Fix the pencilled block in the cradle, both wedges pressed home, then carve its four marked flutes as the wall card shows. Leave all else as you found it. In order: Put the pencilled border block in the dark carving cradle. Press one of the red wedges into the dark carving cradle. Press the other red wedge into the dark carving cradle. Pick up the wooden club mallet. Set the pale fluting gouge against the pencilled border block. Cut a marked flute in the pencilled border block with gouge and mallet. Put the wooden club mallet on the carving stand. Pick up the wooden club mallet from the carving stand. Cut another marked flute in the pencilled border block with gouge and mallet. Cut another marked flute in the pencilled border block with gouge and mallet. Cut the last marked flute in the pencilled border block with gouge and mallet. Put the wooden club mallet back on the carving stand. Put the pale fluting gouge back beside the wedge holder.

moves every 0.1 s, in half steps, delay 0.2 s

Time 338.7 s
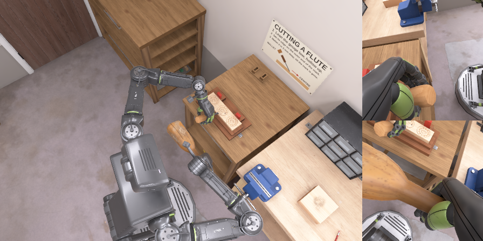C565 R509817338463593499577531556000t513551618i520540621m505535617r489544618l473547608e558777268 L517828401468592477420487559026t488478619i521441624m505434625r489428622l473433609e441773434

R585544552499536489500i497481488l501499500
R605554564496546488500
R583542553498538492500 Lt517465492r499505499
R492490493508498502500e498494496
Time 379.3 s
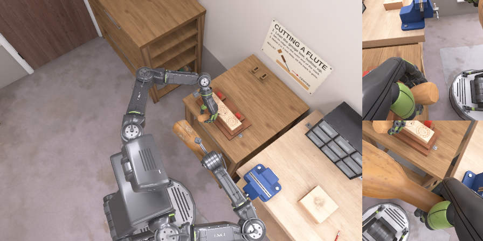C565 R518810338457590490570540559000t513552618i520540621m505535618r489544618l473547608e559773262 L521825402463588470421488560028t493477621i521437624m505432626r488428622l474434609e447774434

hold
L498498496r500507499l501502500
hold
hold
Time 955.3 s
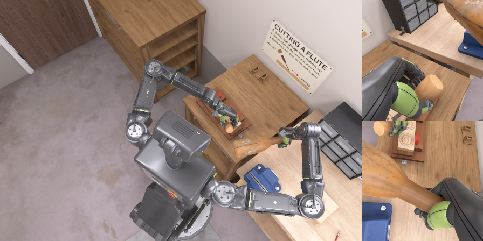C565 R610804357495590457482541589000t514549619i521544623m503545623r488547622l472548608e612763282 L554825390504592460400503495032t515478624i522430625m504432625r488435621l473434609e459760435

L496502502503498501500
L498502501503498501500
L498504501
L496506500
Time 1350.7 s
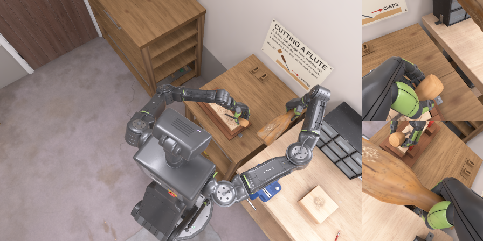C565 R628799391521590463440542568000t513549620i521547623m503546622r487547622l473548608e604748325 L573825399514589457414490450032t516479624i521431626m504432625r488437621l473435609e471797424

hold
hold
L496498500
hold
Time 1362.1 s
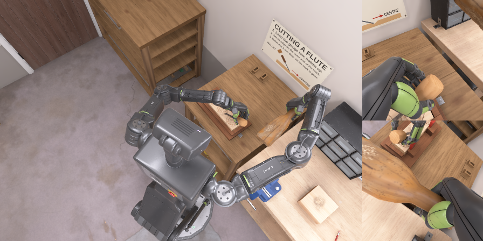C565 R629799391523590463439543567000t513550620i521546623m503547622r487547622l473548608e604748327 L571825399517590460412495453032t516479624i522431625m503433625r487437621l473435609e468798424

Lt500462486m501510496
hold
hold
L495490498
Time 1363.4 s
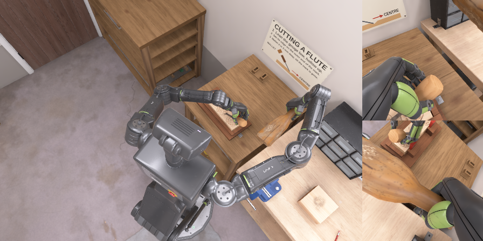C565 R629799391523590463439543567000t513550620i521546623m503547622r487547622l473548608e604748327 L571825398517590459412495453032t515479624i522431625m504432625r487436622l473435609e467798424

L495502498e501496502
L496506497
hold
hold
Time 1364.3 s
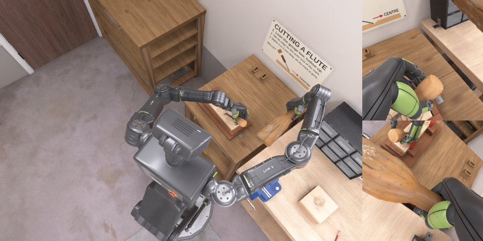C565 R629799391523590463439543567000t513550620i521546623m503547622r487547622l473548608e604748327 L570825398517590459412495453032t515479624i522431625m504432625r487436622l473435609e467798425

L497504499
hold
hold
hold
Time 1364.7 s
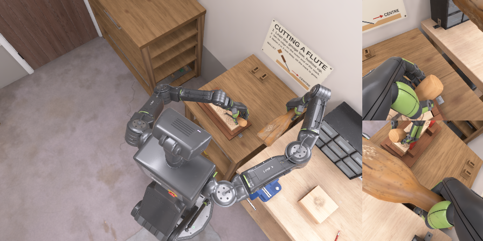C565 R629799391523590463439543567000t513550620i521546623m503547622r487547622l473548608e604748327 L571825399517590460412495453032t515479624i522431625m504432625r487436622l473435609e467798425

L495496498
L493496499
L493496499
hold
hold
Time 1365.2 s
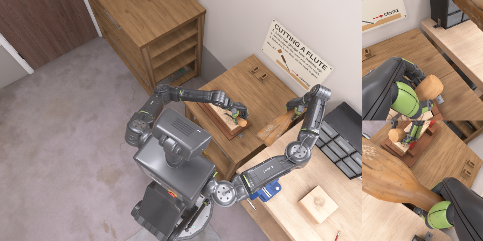C565 R629799391523590463439543567000t513550620i521546623m503547622r487547622l473548608e604748327 L570825398517590460412495453032t515479624i522431625m504432625r487436622l473435609e467798425

R462522543505522497500
R431552587516542491500 L497498499
R417570611520546491500i497471479e489522531 L496500500
R434558588518536495500e486518533 L496500500
R506476478494494506500i497471479e501492497
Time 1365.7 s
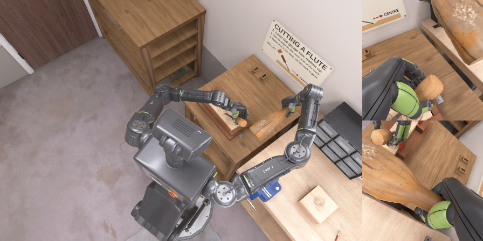C565 R623805400521591465451541577000t513550620i521546623m503547622r487547622l473548608e603750328 L570825398517590460412495453032t515479624i522431625m504432625r487436622l473435609e467798425

R575394378475462513500t511534478i497474481e512466467 Lt509460486i499518494r501507497
R576398380479466511500t510532480
R530450438i497471479
Ri497472480 Li498520493r501504499
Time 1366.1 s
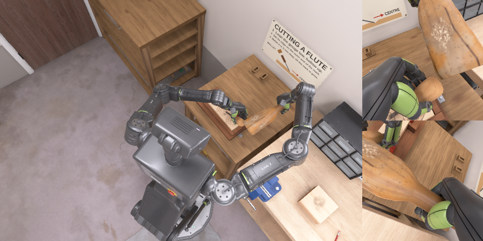C565 R624802399523590463450543575000t513550620i521545622m503547622r487547622l473548608e603747327 L570825399517590459412495453032t512480625i522433625m504433625r487436621l473435609e467798425

hold
hold
hold
R496494493497500504500
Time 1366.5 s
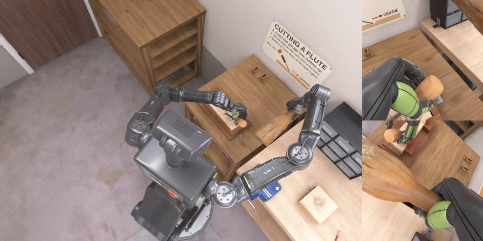C565 R628797391523589462444544570000t513550620i521545622m503547622r487547622l473548608e604746326 L570825398517590460412495453032t515479625i521432625m504433625r488437621l473435609e467798424

hold
L497496495
L497496495
hold
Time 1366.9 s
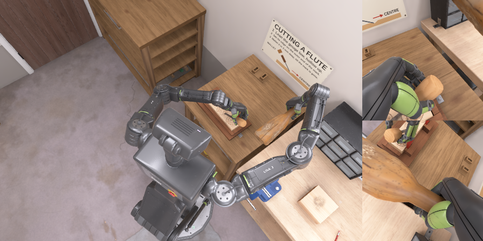C565 R629797391523589461444545570000t513550620i521545622m503547622r487547622l473548608e604746326 L570825398517590460412495453032t515479625i520431625m504433625r488437621l473435609e467798425

L497496499
hold
hold
L499492498
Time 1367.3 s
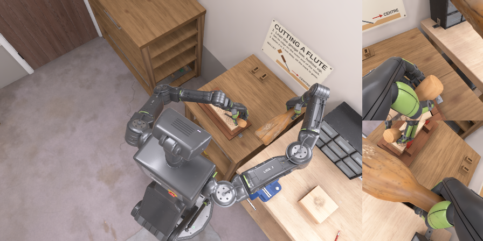C565 R628797391523589461444545570000t513550620i521545622m503547622r487547622l473548608e604746326 L570825398517590459412495453032t515479625i520431625m504433625r488437621l473435609e467798424

L500490500
L498494501
L497502499
L497504499
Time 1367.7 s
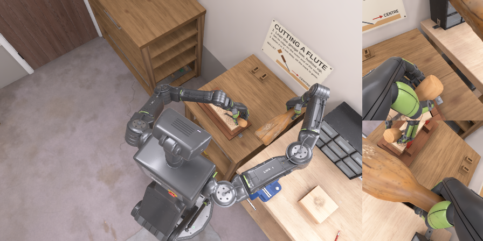C565 R628797391523589461444545570000t513550620i521545622m503547622r487547622l473548608e604746326 L571824398517590460412495453032t515479625i520431625m504433625r488437621l473435609e468797424

hold
hold
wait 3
L495496503
hold
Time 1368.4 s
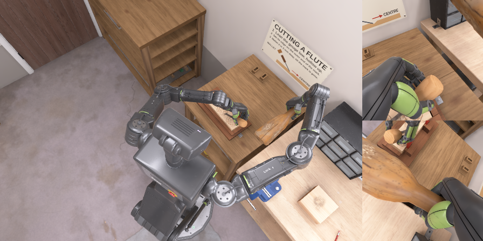C565 R628797391523589461444545570000t513550620i521545622m503547622r487547622l473548608e604746326 L571825398517590460412495453032t515479625i520431625m504433625r488437621l473435609e468798424

hold
hold
R471532543509514504500 L497498499
R445570588520528503500
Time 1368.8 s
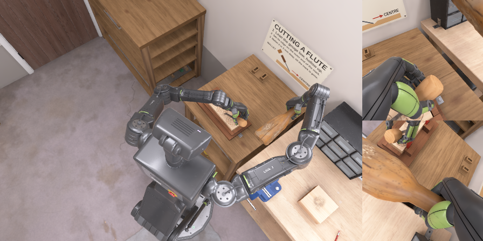C565 R628797391523589461444545570000t513550620i521545622m503547622r487547622l473548608e604746326 L571825398517590460412495453032t515479625i520431625m504433625r488437621l473435609e467798424

R429586609522534499500 L497500499
R437562586517530498500i497471479e488524529
R507476476496492505500e502490495
R576396375474460512500t511533479i497474480e510464472
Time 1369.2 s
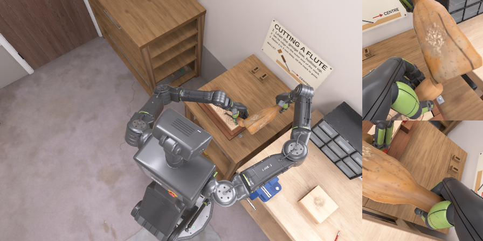C565 R619812408519593469458536583000t513549620i521544622m503547622r487547622l472549608e603752330 L571826399516590460412495453032t513480625i520432625m504433625r488436621l473435609e467798424

R579400378478466510500t510532480i497472479
R530452441490484510500 L501496493502500499500
hold
Rt510531480
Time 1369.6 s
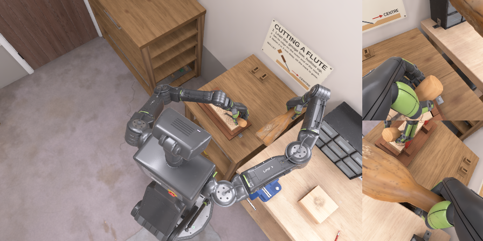C565 R630798391522590464442542569000t513550620i521544622m503547622r487547622l473548608e604747326 L571825398517590460412496453032t515479625i520432625m504433625r488436621l473435609e468798424

R492494502
hold
hold
L497496495
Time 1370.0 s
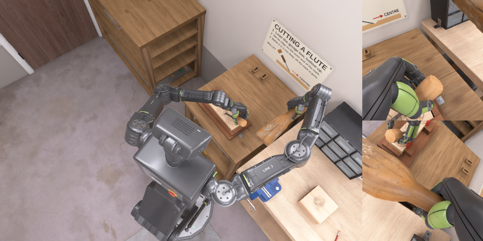C565 R630798392522590463441543569000t513550620i521544622m503547622r487547622l473548608e603747327 L571826399517590460412496453032t515479625i520432625m504433625r488436621l473435609e467798424

L495496496
L496496497
hold
hold
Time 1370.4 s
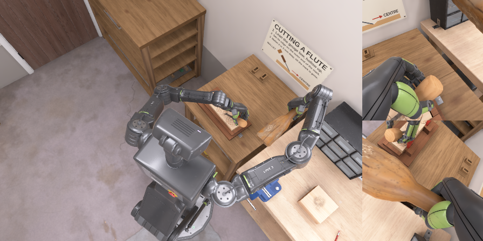C565 R630798391522590463441542569000t513550620i521544622m503547622r487547622l473548608e604747327 L571825398517590460412496453032t515479625i520432625m504433625r488436621l473435609e467798424

hold
hold
R465526540506518499500 L496498497
R435558585516536496500
R418576610520544496500e489528531
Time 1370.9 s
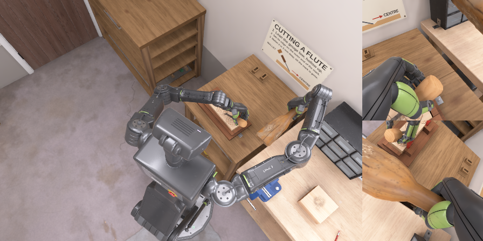C565 R630798392522590463441543569000t513550620i521544622m503547622r487547622l473548608e604747327 L571825398517590460412496453032t515479625i520432625m504433625r488436621l473435609e468798424

R436558587517534498500 L496498502
R508476477493494504500t511531480 Lt507460485i500520494m501509497r499505498
R573396379474460512500i497475481
R575400378479466511500i497473480e509464470
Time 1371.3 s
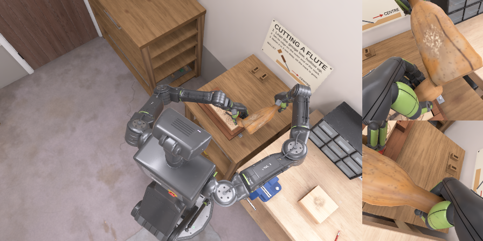C565 R618812409519593469461536585000t513549620i520542621m503546622r487547622l472550609e602752331 L570826399517590461412496453032t510480624i520433625m504433625r488435621l473435609e467798424

R529452436490484510500t510531481
Li500522493m500510497r500503499
L494500506
hold
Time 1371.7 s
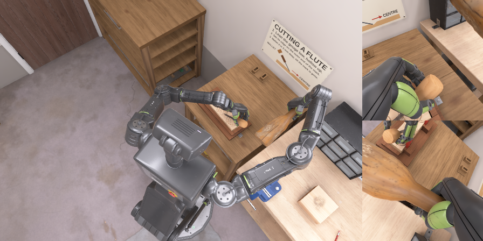C565 R631797390522590463443543570000t513550619i521544622m503547622r487547622l473548608e604747326 L571825397517590460412496453032t517479625i520431626m504432625r487437621l473435609e468798424

hold
hold
Lt503462485
R481512524504506503500
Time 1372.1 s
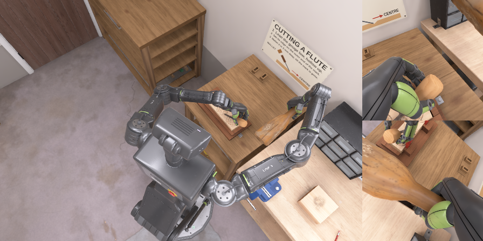C565 R630798392522590462443544570000t513550620i521544622m503547622r487547622l473548608e603747327 L571826398517590460412496453032t517479625i521431626m504433626r486437621l473435609e467798424

R455548577514514501500
R429574613521524500500 L496500502
R419578616522532499500 L496500502t502462485
R463526545510514501500e493512513
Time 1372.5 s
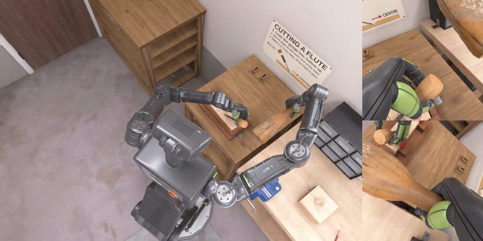C565 R627802398521592466447540575000t513550620i521544622m503547622r487547622l473548608e603749330 L571826397517590460412496453032t517478624i521430626m504432626r486437621l473435609e468798424

R541440433486478508500t511533480e503476489
R590392372475462509500t511532480e501462486 Lt510460486i500519493r502505499
R568418398480470509500t510531481
R520464457
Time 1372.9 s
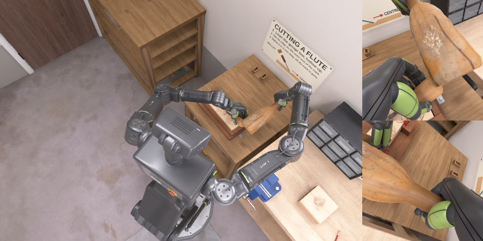C565 R622808407521593469449537577000t513550620i521544622m503547622r487547622l473549608e601752333 L571826398517590460412496453032t513479624i521432626m504432626r486435621l473435609e468798424

hold
Lt503462486i498522493r500505499
R492494498
hold
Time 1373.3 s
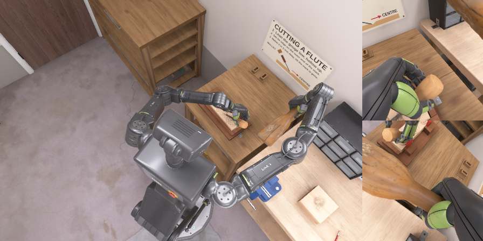C565 R632798394524591465438542567000t513550620i521544622m503547622r487547622l473548608e601748332 L572826397517590460412496453032t516478624i522430626m504432626r487436621l473435609e468798424

L497494495
L496490497
L494490501
L492498502
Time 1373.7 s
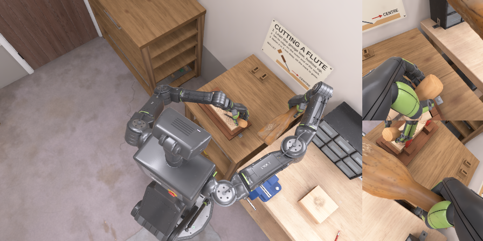C565 R632798395524591465439542567000t513550620i521544622m503547622r487547622l473548608e601748332 L571826397517590460412496453032t516478624i520430626m504432626r487437622l473435609e468798424

L492504502
hold
L497498499
hold
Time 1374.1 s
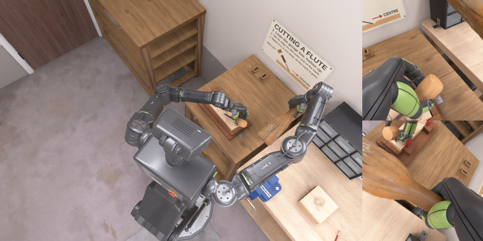C565 R632798395524591465439542567000t513550620i521544622m503547622r487547622l473548608e601748332 L571826398517590460412496453032t516478624i520430626m504432626r487437622l473435609e467798424

Lt501462486m501511496r501505498
hold
hold
L496496502
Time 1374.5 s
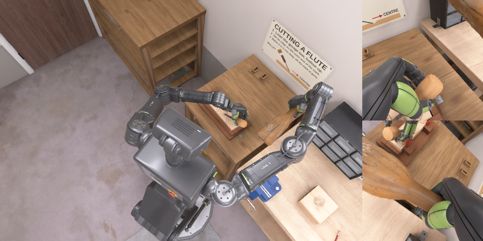C565 R632798394524591465439542567000t513550620i521544622m503547622r487547622l473548608e601748332 L571826398517590460412496453032t516478624i520430626m504432626r487437621l473435609e467799424

L495498503
L495498503
hold
L497496499
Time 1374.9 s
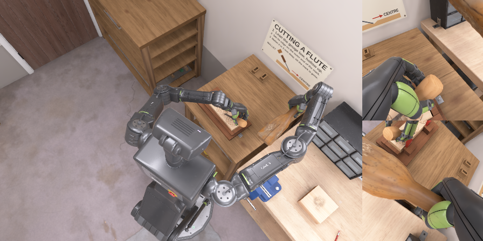C565 R632798395524591465439542567000t513550620i521544622m503547622r487547622l473548608e601748332 L571826398517590460412496453032t516478624i521430626m504432626r487437621l473435609e467798424

hold
hold
L498496496
L500496496
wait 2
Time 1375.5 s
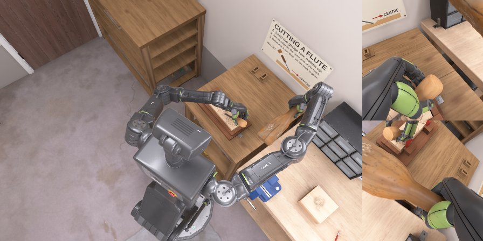C565 R632798395524591465439542567000t513550620i521544622m503547622r487547622l473548608e601748332 L571826398517590460412496453032t516478624i521430626m504432626r487437621l473435609e467798424

hold
R463528533506518503500 L497500499
R434564572516536500500 L498500496
R418582596520544499500 L498502496
R434558579518534499500e493522517
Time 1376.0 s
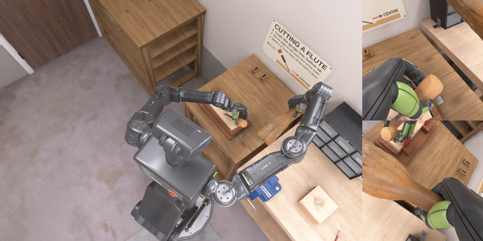C565 R630800397522591466442541571000t513550620i521544622m503547622r487547622l473548608e601749332 L571826398517590460412496453032t516478624i521430626m504432626r487437621l473435609e467799424

R506476478494494506500e501490497
R579396380474460512500t511533479i497475481e503466485 Li500519494r501505498
R578404383478466510500t510531481i497473480e501470488 L501494490
R531454440490484510500 Lt507460486
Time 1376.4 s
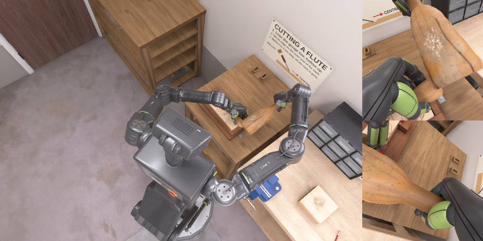C565 R621811408520593469453536580000t513550620i521543622m503547622r487547622l473549608e602753332 L571827399517590460412496453032t510480624i520433625m504432626r487435622l473435609e467799424

R499488489
hold
hold
Lt507461485r500504499
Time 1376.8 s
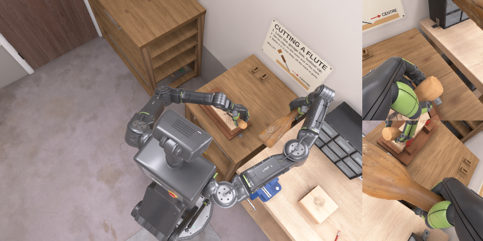C565 R633799392522591465440541568000t513551620i521544622m503547622r487547622l473548608e602748330 L572827397517590460412496453032t512479625i521432626m505432626r487435621l473435609e468799424

hold
hold
R492492493496500505500 L498496496
L498496496i500522493
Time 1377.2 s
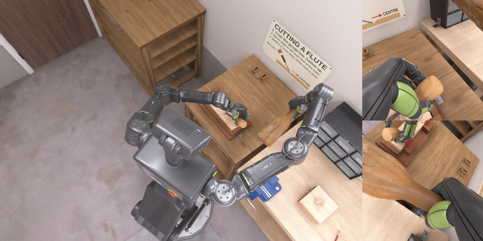C565 R632799393522591464440541569000t513551620i521544622m503547622r487547622l473548608e602748330 L571827398517590460412496453032t514479624i521431626m505432626r487436621l473435609e468799424

R489494497 L496496497
hold
hold
L500492500497500504500
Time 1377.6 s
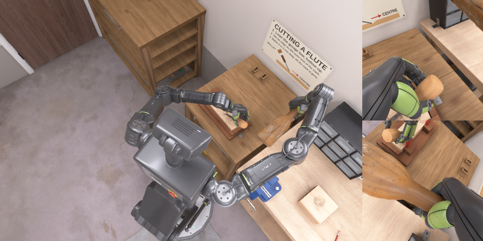C565 R632799393522591464440542568000t513551620i521544622m503547622r487547622l473548608e602748331 L572827397517590460412496453032t516479624i522431626m505432626r487436621l473435609e468799424

L501488502495500507500
L502490504495502507500
L500496504494502506500
L499502503496500505500
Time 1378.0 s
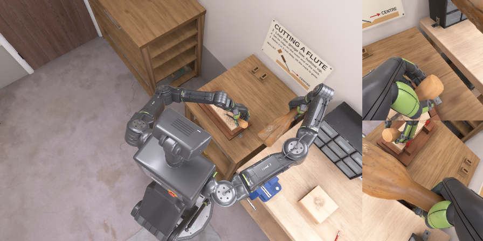C565 R632799393522591464440542568000t513551620i521544622m503547622r487547622l473548608e602748330 L572826397515590458412493453032t516479624i523431626m505432626r487436621l473435609e469798424

L498504501
L496502497
L495500498
hold
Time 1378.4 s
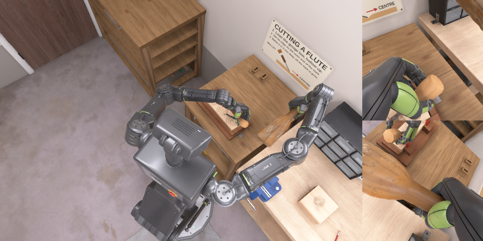C565 R632799393522591464440542568000t513551620i521544622m503547622r487547622l473548608e602748330 L573826398511589456412488454032t516479624i523431626m505432626r487436621l473435609e471797423

Lt504462486m499512495
hold
hold
L496498502
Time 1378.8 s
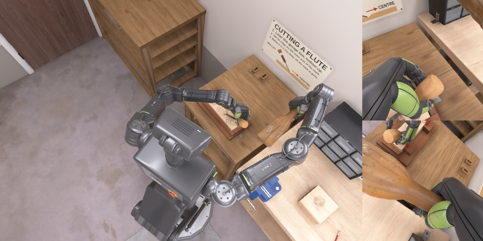C565 R632799393522591464440542568000t513551620i521544622m503547622r487547622l473548608e602748330 L572827398511589456412488454032t516479624i523431626m504432626r487436621l473435609e471797423

L495498503
L495498503
hold
hold
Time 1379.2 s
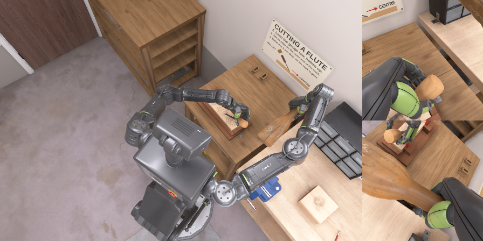C565 R632799393522591464440542568000t513551620i521544622m503547622r487547622l473548608e602748330 L572827398511589456412488454032t516479624i523431626m503433625r487436621l473435609e471797423

R466526546509516500500
R439558594520534494500 L498500496
R420574613522542495500
R430558590520534499500e489522522 L497500499
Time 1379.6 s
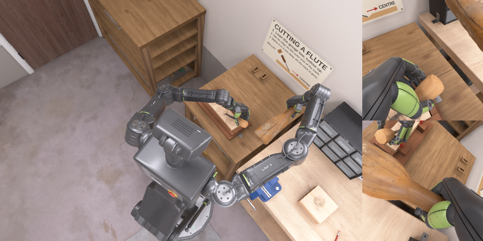C565 R629803399521592467446539575000t513551620i521544622m503547622r487547622l473548608e602749330 L572827398511589456412488454032t516479624i523431626m503433625r487436621l473435609e471797423

R501484490498498505500e500494500
R572406393478466510500t511533480i497476482e502470487
R583400380477466508500t511531481i497474481e500470491 Lt510459485i497518493m501510496
R540446431487480509500
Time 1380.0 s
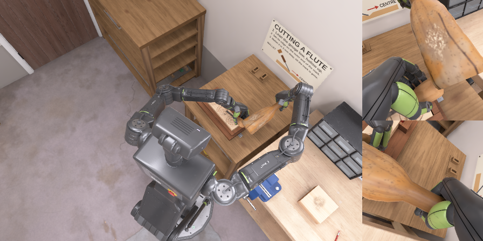C565 R624808407521593470452537579000t513551619i521543622m503547622r487547622l473549608e601753334 L572828399512589456412488454032t513480625i523433626m503433625r487435621l473435609e470798423

R502482483 Lt506460485i498521492
Lt503462486i499523492m501511496
hold
hold
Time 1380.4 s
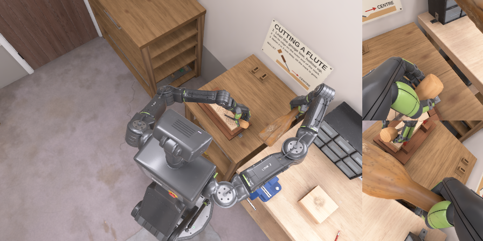C565 R634799394523591466441541569000t513551619i521543622m503547622r487547622l473548608e601749332 L573827397511589456412488454032t517478625i521430626m503433625r487437621l473435609e471798423

R495492491496502505500
Lt501463486
hold
L498496496
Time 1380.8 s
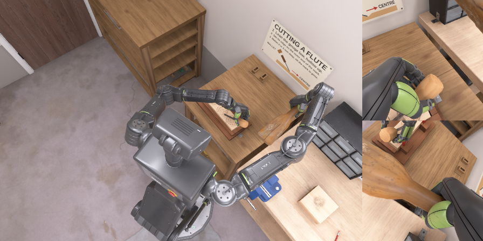C565 R634798395523591465441542570000t513551619i521543622m503547622r487547622l473548608e601749332 L572827398511589456412488454032t517478625i520430625m503433625r487437621l473435609e471798423

hold
hold
Lt500463486
hold
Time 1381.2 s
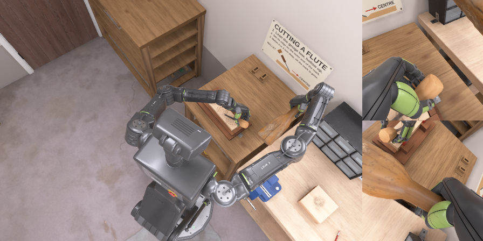C565 R634799395523591465441542569000t513551619i521543622m503547622r487547622l473548608e601749333 L573827397511589456412488454032t517478624i520430625m503433625r487437621l473435609e471798423

hold
L497492499
L498488501
L498494501
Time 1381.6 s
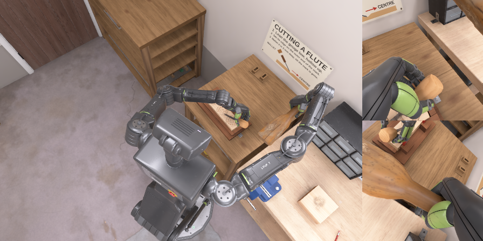C565 R634799395523591465441542569000t513551619i521543622m503547622r487547622l473548608e601749333 L573827397511589456412488454032t516478624i520430625m503432625r487436621l473435609e471798423

L496502500
L496504500
hold
hold
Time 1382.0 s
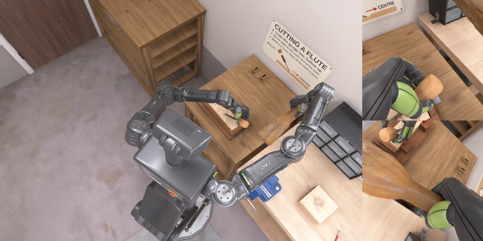C565 R634799395523591465441542569000t513551619i521543622m503547622r487547622l473548608e601749333 L573827398511589456412488454032t516478624i520430625m503432625r487436621l473435609e471797423

Lt500463486
hold
hold
L496498500
L494498501
